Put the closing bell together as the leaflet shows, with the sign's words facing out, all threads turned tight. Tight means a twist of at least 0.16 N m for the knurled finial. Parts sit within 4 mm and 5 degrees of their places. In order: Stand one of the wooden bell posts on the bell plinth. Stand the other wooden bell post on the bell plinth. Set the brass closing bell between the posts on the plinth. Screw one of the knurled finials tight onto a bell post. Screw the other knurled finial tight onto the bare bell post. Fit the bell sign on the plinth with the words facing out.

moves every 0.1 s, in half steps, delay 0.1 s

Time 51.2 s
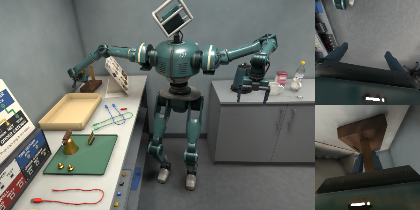C529 R343665663511564576401499515025e401592628 L615629483499600500595500468110e653571548

R500510498
R498510500
R498510500
R500510498
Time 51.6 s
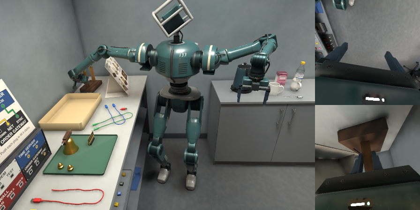C529 R343667663512564576401500516025e401593627 L615629483499600500595500468110e653571548

R500512498
R498516498
R498502500
hold
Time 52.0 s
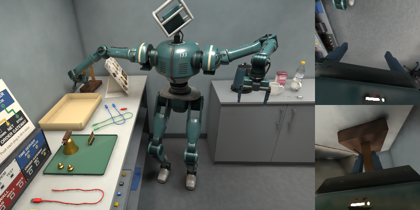C529 R343667663512563577401499516025e400593626 L615629483499600500595501468110e653571548

hold
hold
hold
hold
R500502498500500500515
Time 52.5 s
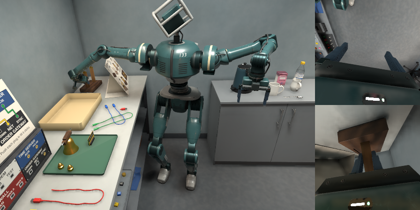C529 R343667663512563576401500516025e401593627 L615629483499600500595500468110e653571548

hold
hold
hold
R498494494
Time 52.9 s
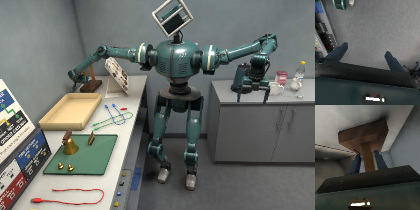C529 R343668663512563576401500516040e401593627 L615629483499600500595500468110e653571548

R496482480
R498472464498502504500
R500472450496506508500
R504478436494514516503
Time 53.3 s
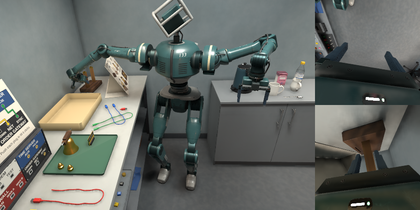C529 R343663656511565575402496517040e401591628 L615629483499600500595500468110e653571548

R508488420492526526500
R514496410488534532500
R518498402486536534500
R518498402486538534500
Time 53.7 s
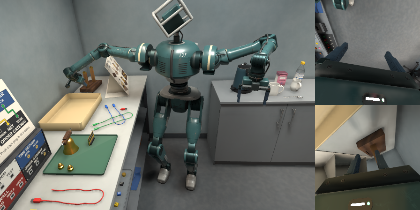C529 R345661636511574567411477540043e402590629 L615629483500600500595500468110e653571548

R520500398486540532500
R520500396486540530500
R520500398486542528500
R520498396486544528500
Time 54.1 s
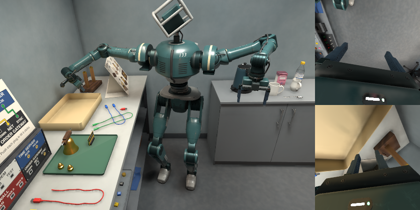C529 R349661613510583555435463567043e400592626 L615629483500600500595500468110e653571548

R520498396486542526500
R522498394486542524500
R520498396486544522500
R520496396484546520500
